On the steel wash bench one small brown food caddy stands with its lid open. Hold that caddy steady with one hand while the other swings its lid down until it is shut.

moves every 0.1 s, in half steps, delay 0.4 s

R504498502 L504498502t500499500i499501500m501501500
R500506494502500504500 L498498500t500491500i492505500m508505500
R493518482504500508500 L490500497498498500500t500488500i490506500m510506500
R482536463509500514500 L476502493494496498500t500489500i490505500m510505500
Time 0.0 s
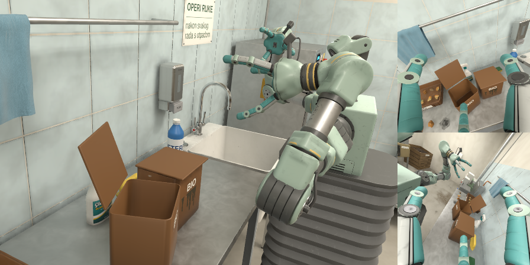C520 R569528572464517408407498536142t500418647i571541647m429541647e599583650 L529538451419524553548475584142t500582647i571459647m429459647e550583398

R473552447513498519500 L464506492492492496500t500492500i490505500m510505500
R466564432517496527500 L452510493490490495500t500494500i490505500m510505500
R464574424522494533500 L446514493490488493500t500495500i491506500m509506500
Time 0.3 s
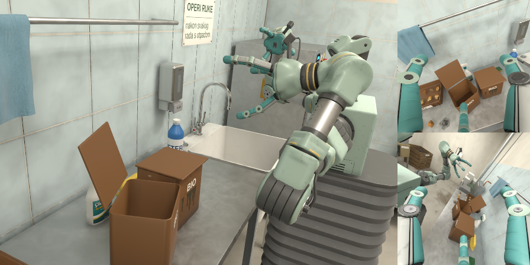C520 R569529572464518408407497536142t500418647i571541647m429541647e599583650 L529538451419524553548475584136t500576647i566462647m434462647e550584398

R464576422526494537500 L440514495490486493500t500495500i491506500m509506500
R466574424526492539500 L438514497489484491500t500493500i491506500m509506500
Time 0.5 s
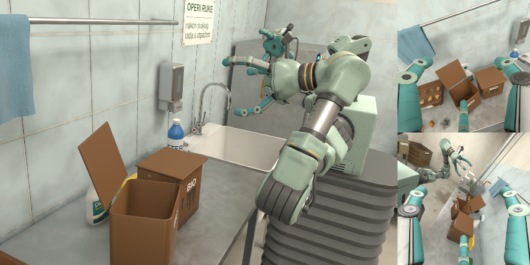C520 R567532569463519409407493536142t500418647i571541647m429541647e597585648 L526538450418525552546476585122t500569647i560466647m440466647e550584398

R468570430526492539500 L438514501489484491500t500492500i496502500m504502500
R470566431526490537500 L440516503491482488500t500491500i496502500m504502500
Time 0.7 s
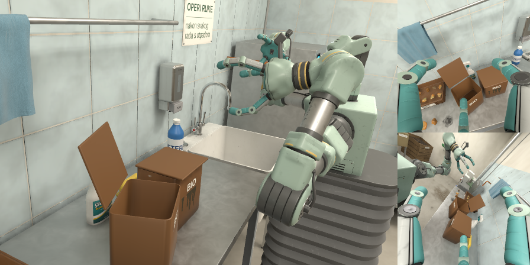C520 R564538562463521410408483534142t500418647i571541647m429541647e594588646 L522539450417528548543478587109t500565647i553469647m447469647e550585398

R473564435528490537500e466518468 L440516505493482486500t500492500
R475560437528488537500 L442514505493482486500t500499500i493504499m507504499
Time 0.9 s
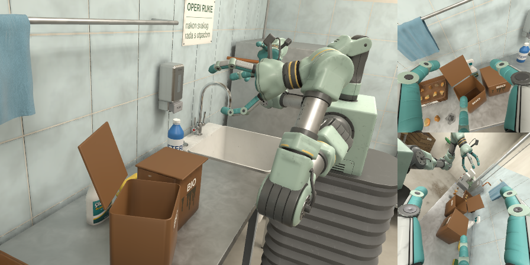C520 R560545556462524411410470531142t500418647i571541647m429541647e591591644 L516541449416532544539480590099t500562647i548473647m452473647e551585398

R475560437528488535500 L442514507493482486500t500488498i478513495m522513495
R475558439528488535500 L444514507495482486500t500498500i497502500m503502500
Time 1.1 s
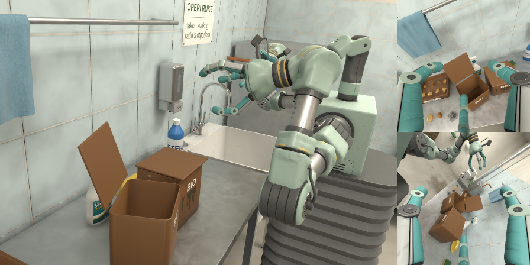C520 R557551549462526411413458525142t500418647i571541647m429541647e589592641 L510543449415536539534481592091t500556647i545474647m455474647e551583397

R477556441528488535500 L446514509497482486500i507496501m493496501
R479556443528486537500 L448514507497482486500
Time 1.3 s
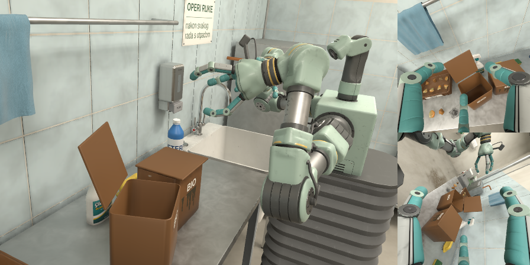C520 R554557544461529413417447519142t500418647i571541647m429541647e586594638 L504544449415541533528482594085t500551647i543475647m457475647e553580396

R481554443526486535500 L448514509497484486500t500501500
R479556443526486535500 L449514511499484484500
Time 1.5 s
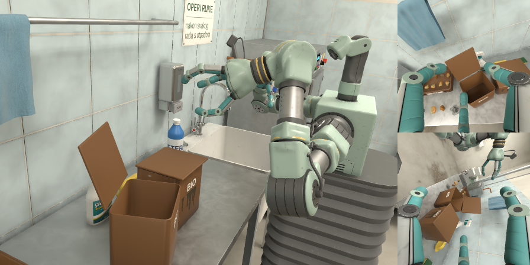C520 R551563538462533414423437511142t500418647i571541647m429541647e583594635 L499546449415545527522483596063t500546646i531482645m469482645e556576395

R479554443528486535500 L449514513499484484500
R477556445528484535500 L449514511499484484500
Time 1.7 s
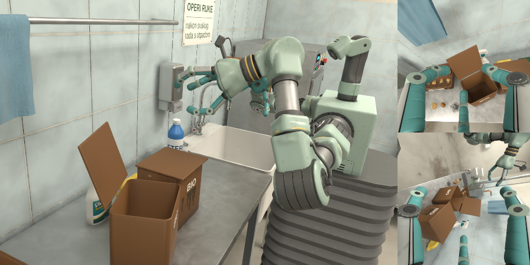C520 R549568533461536415430429502142t500418647i571541647m429541647e581594633 L494548450416549522516483597076t500548647i538478647m462478647e560569393

R479554445528484535500 L449514511499484486500
R479556445528484533500e472482465 L449514511501484486500
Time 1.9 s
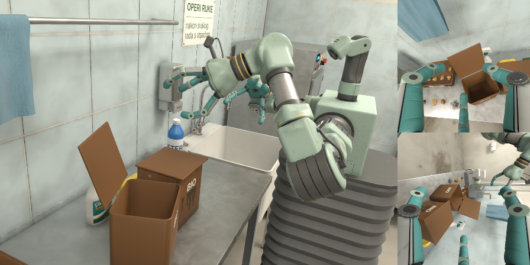C520 R547573528461538416438422493142t500418647i571541647m429541647e578594630 L489549450417553517510484598081t500549647i542476647m458476647e564560392

R479554443528484535500e475458473 L449514511501484486500
R481556443528484535500e475444473 L449514511501484484500
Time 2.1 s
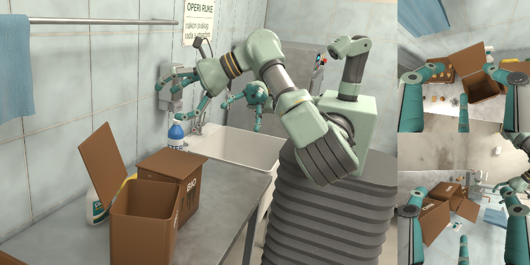C520 R545578523461541418447417484142t500418647i571541647m429541647e576593627 L484551451419558513504483599082t500549647i542476647m458476647e565552394

R481556445526482535500e476438471 L449512511501484484500
R481558445526482533500e474434465 L447514511501484484500
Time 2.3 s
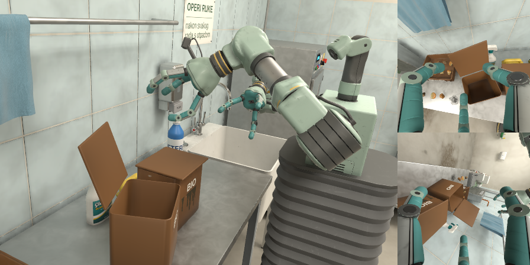C520 R542583518460544419456414474142t500418647i571541647m429541647e573592624 L480553452422562509498484599082t500549647i542476647m458476647e564546397

R479558445526482533500e474432455 L447512511503484484500
R477560443526482533500e471434443 L445514511503484484500
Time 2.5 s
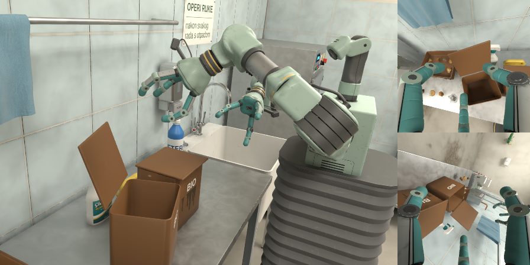C520 R540588513460547421467413465142t500418647i571541647m429541647e571587622 L475554452424565505493483598082t500549647i542476647m458476647e562540401

R477564443526480533500e471442435 L445514511505486482500
R477566441526480533500e472444431 L442516509505486482500
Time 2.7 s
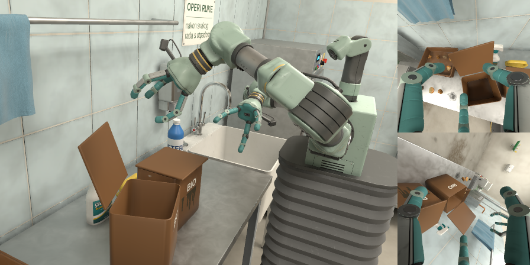C520 R538594508459549423478413456142t500418647i571541647m429541647e569582620 L470556453428569502487484598082t500549647i542476647m458476647e559536405

R477568441526480533500e472450421 L440514509505488484500
R477572441526480533500e473464415 L438518509505488484500
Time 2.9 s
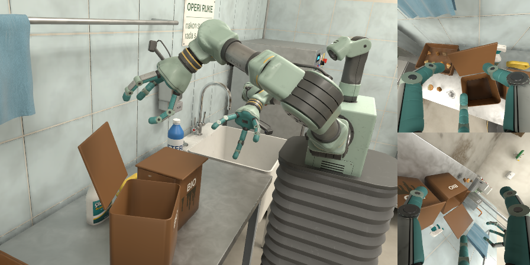C520 R536599503458551425489415449142t500418647i571541647m429541647e567576615 L465557454431573499481484597082t500549647i542476647m458476647e555532410

R473572441524478533500 L436512509507488484500
R471580439524476533500 L436514509509490481500
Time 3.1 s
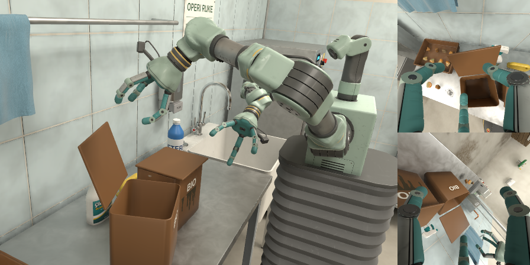C520 R533605498458553426500419442142t500418647i571541647m429541647e564571610 L460559455436577497476484596082t500549647i542476647m458476647e551529415

R467588440520474533500 L436514507509492483500
R465594440518472533500 L436512505509494483500
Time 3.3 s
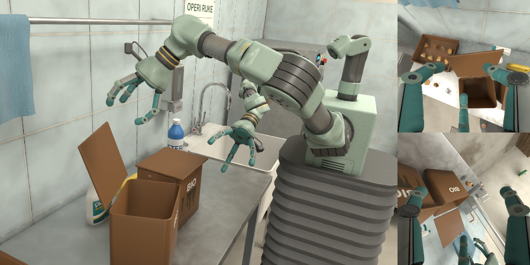C520 R531611493457554428512424436142t500418647i571541647m429541647e562567602 L454561455440580496471484594082t500549647i542476647m458476647e546528421

R463598448514472529500 L440512501511496487500
R464594458511474525500 L446508499511498489500
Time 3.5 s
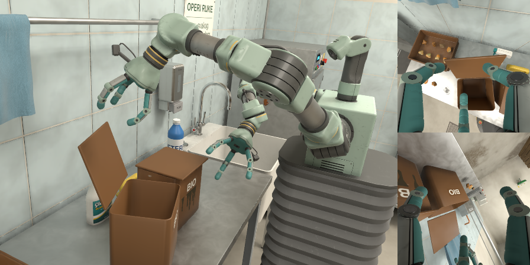C520 R529616489456555429521429433142t500418647i571541647m429541647e560567599 L450562456444583495468484593082t500549647i542476647m458476647e544527424

R469580476507478520500 L456506496510500493500
R475562489503482512500 L470502498508500498500
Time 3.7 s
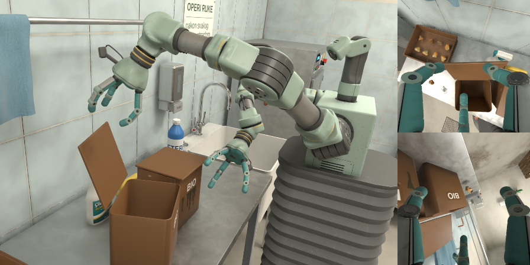C520 R525626482457555429536438430142t500418647i571541647m429541647e557572589 L443564457450587497464483592082t500549647i542476647m458476647e536528435

R486538499500488508500 L484500499
L496496500502500500500
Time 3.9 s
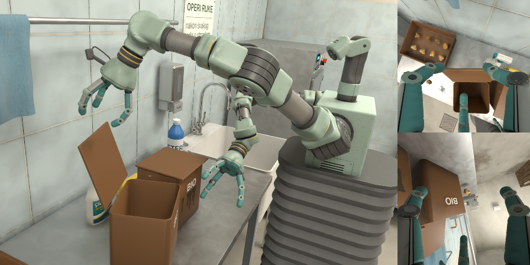C520 R521634477458555427547444431142t500418647i571541647m429541647e556578584 L437566457454589499462481591082t500549647i542476647m458476647e530530441

L504496500
R504498502500500500500
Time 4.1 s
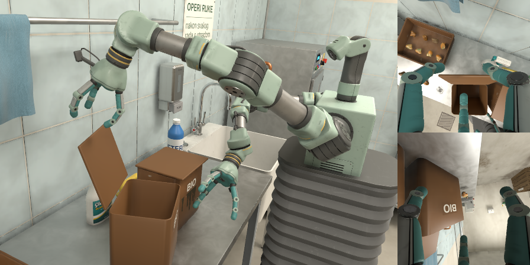C520 R518642475460554426554449434142t500418647i571541647m429541647e556583581 L433567457456590502462480590082t500549647i542476647m458476647e526533447

hold
hold
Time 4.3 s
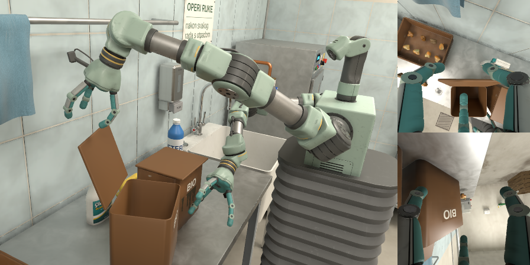C520 R516645475462553424558450436142t500418647i571541647m429541647e556585581 L431567456456590503462478590082t500549647i542476647m458476647e525534449

hold
hold
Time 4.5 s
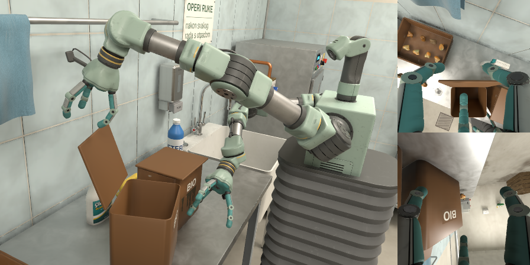C520 R517645475462553424558450436142t500418647i571541647m429541647e556585581 L431567456457590503462478590082t500549647i542476647m458476647e525534450

hold
R506494502 L512496503
L514496503
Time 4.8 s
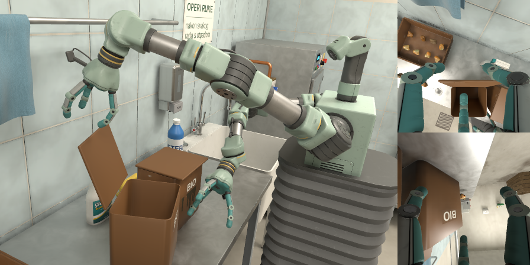C520 R517646475462553424558450436142t500418647i571541647m429541647e556585581 L431567456457590503462479590082t500549647i542476647m458476647e524534450

R506494502 L514496503
hold
hold
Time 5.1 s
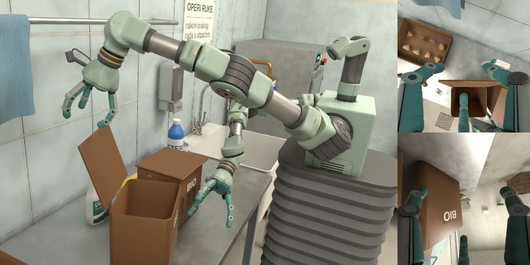C520 R517645475462553424558450436142t500418647i571541647m429541647e556585581 L431567456457590503462479590082t500549647i542476647m458476647e525534450

hold
R492502498500504500500t500505500i496498500m504498500
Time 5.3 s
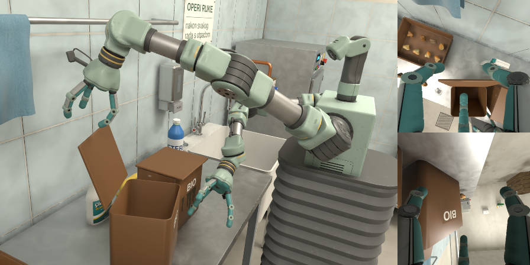C520 R517645475462553424558450436142t500418647i571541647m429541647e556584581 L431567456457590503462479590082t500549647i542476647m458476647e525534448

R482508495500508500500
R469514490502512500500t500504500i496498500m504498500
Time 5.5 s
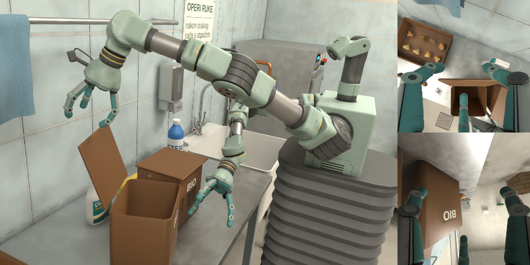C520 R517645475462553424558450436142t500418647i571541647m429541647e556584581 L432566456457590503462478590082t500549647i542476647m458476647e526533448

R463518488502514502500t500500501i499500500m501500500
R461518488502514502500t500501500i499499500m501499500
R463518490502514502500t500499500
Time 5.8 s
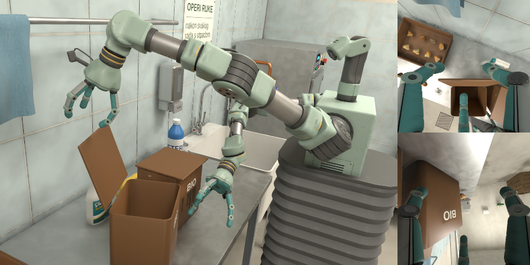C520 R516645475462553424558450436142t500420647i570540647m430540647e556584581 L432567457457590503462479590082t500549647i542476647m458476647e526533448

R470514492502512500500t500500499
R476510493502510500500t500501500i499500500m501500500
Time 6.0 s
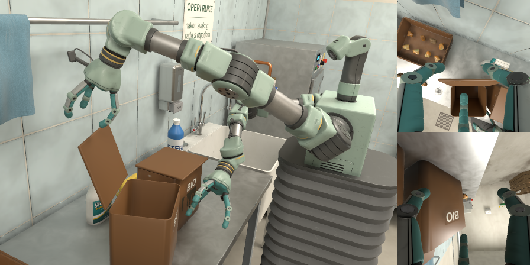C520 R513647474459553426555450433137t500423647i566538647m434538647e556586578 L432567457457590503462479590082t500549647i542476647m458476647e526533448

R484506495i499500500m501500500
R492502496500504502500t500501500i501500500m499500500
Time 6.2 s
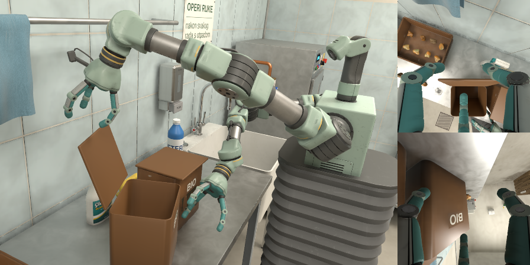C520 R510648473456554428553451431137t500423647i566538647m434538647e556587576 L432567457457590503462479590082t500549647i542476647m458476647e526533448

Rt500501500
R502498500500502500500
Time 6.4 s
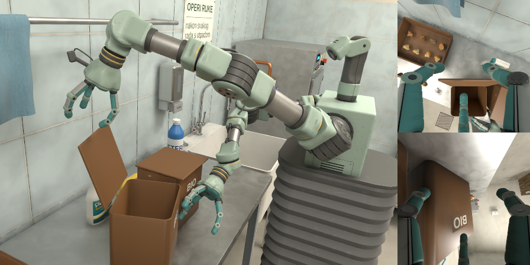C520 R506650472453554430550451428136t500423647i565538647m435538647e556589573 L432567456457590503462479590082t500549647i542476647m458476647e526533448

Rt500501500m498500499
hold
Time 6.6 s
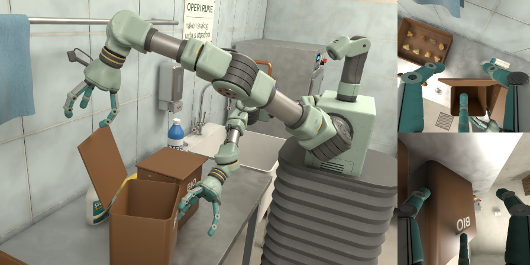C520 R504651472452555432548451427135t500423647i565538647m436538647e556589571 L432566457457590503462479590082t500549647i542476647m458476647e526533448

hold
L502508502500502502500
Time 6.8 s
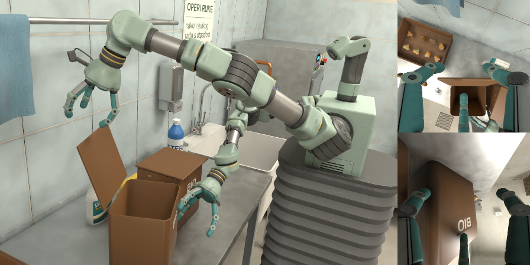C520 R504651471451554432548452427136t500424647i566538647m435538647e556590571 L432566457457590503462479590082t500549647i542476647m458476647e526533448

L500520502502502502500
R502498500 L500538502
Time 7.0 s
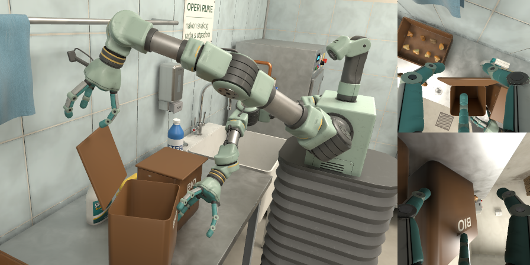C520 R504651471451555432548452427136t500424647i566538647m435538647e556589571 L432567457457590503462479590082t500549647i542476647m458476647e526533448

L502550500i499500500m501500500
Rm498499500 L502562500t500495499i494503499m506503499
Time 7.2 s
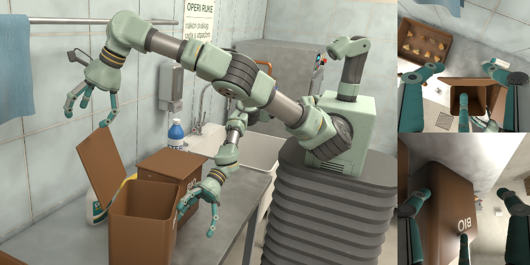C520 R504651471451555432548452427136t500424647i566538647m435539647e556589571 L431567457456590503462478590082t500549647i542476647m458476647e526533448

R502496500 L502568500t500497500i497502500m503502500
L510566499t500493499i492505499m508505499
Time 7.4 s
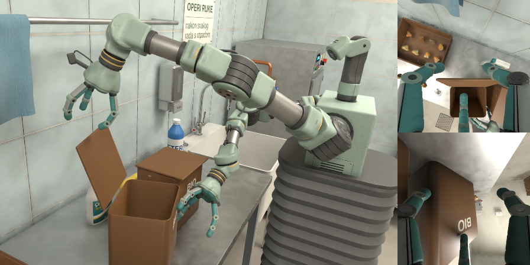C520 R504651471451555432548452427136t500424647i566538647m435539647e556589571 L431570457456590504463478590082t500549647i542476647m458476647e525535446

Rm498498500 L522558501t500485497i482510496m518510496
L538538500t500497500i497502500m503502500
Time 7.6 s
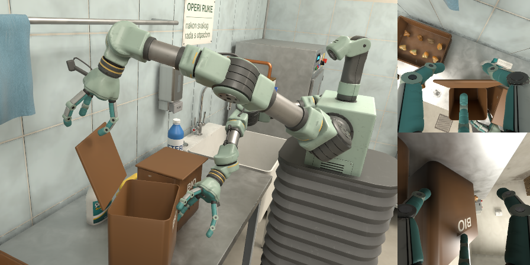C520 R504651471451555432548452427136t500424647i566538647m434539646e556589571 L431575457456590504463477590079t500548647i541476646m459476646e526536443

Rm498498499 L552516497t500491499i490506498m510506498e525504445
R502498500 L564494497t500503502i506497502m494497502
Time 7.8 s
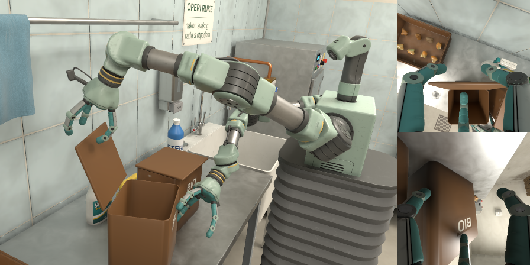C520 R504651471451555432548452427136t500424647i566538647m435538647e556589571 L430581456456590504462478590072t500544646i538478646m462478646e526538441

Rm498499499 L574480496t500500501i502498501m498498501
L588476493i504498502m496498502
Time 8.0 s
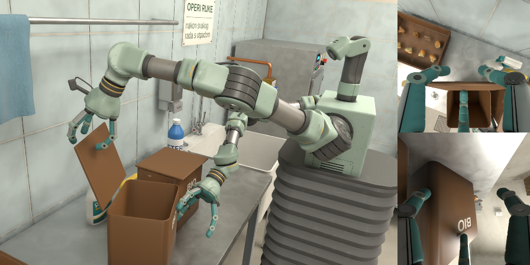C520 R503651471451555432548452427136t500424647i566538647m434538647e556589571 L433586456456590504463478590052t500536645i528484644m472484644e528539436

L600480493500500502500
L608488492t500493499i491505498m509505498
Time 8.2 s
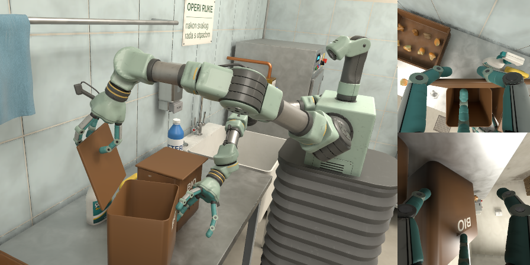C520 R503651471451555432548452427135t500424647i566538647m435538646e556589571 L437586456456590504463477590050t500535646i528484645m472484645e531538430

L610500492t500483495i479512492m521512492e558522427
Rm499500500 L606514492t500474490i469517484m531518484e551534433
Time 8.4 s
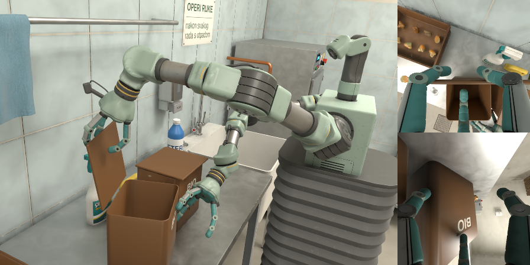C520 R503651471451554432548452427136t500424647i566538647m434538646e556589570 L444584455456589504463477590057t500537646i531482646m469482646e535537425

L600526493t500475489i471517483m529517483e545546438
R502496500m500500501 L592542495t500488496i487508494m513508494e539554442
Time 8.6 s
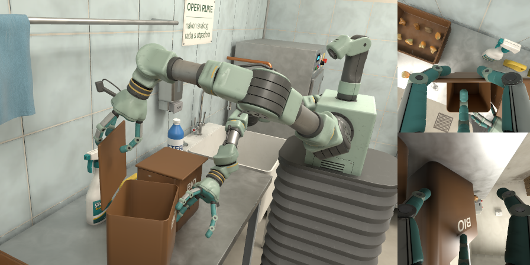C520 R503652471451554432548452427136t500424647i566538647m433538646e556589570 L453583454455589504463477590054t500536646i530483646m470483646e542537418

Rm501500501 L584550496498500500500t500514508i513489510m489493508e531564448
L576560496t500510506i509488509m496498504e526572453
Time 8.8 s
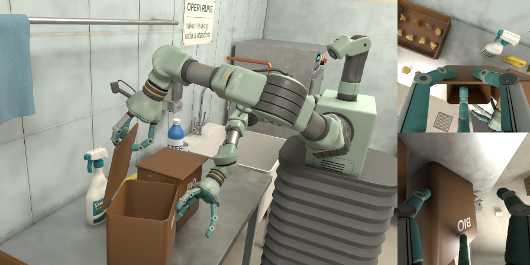C520 R503651471451555432548452427136t500424647i566538647m433537646e556589570 L462584454454589504463477590017t500520642i513493639m487493639e547540411

L568570496500500500500t500504502i504494504m500501501
R502498502 L556576497500500500500t500496498i500501499m501501500
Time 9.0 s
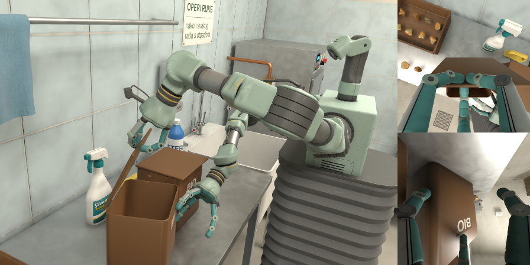C520 R503652471451555432548452427136t500424647i566538647m433538646e556589570 L470588453454589504463476590006t500513639i507501636m489494639e551544405

L548582497t500519504i506497501m493496502
L538580498t500510503i511493504m488493504
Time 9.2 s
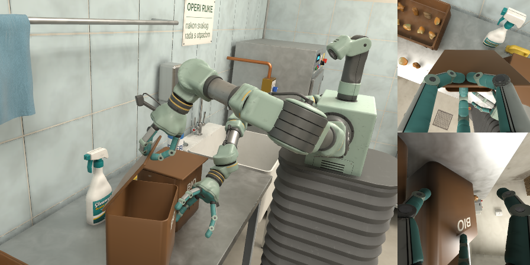C520 R503651471451555432548452427136t500424647i566538647m434538647e556589570 L476593452454589504463477590022t500522645i515492644m484491644e553550401

R502498500 L530574498500500502500m490494503
L526562499t500500499i508495501m492495501
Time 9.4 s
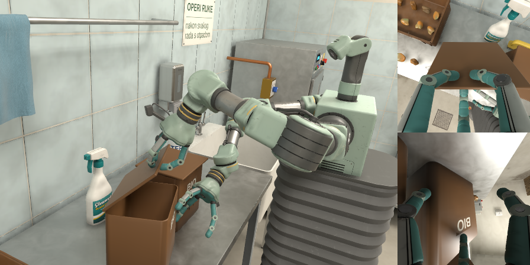C520 R503651471451555432548452427136t500424647i566538647m434538647e556589570 L481599452454589504463476590020t500519644i515492643m485492644e555558397

L524554501m497498500
L528546499
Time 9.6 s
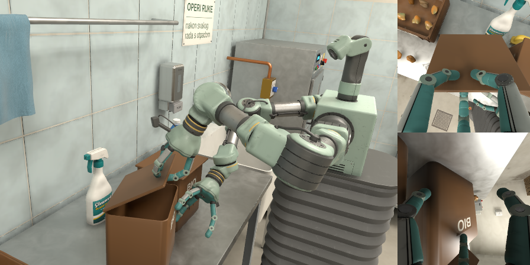C520 R503651471451555432548451427136t500424647i566538647m434538647e556589570 L485607452454589504463477590037t500532648i520489645m479488646e555567395

L530538496
Rt500499500 L530530496
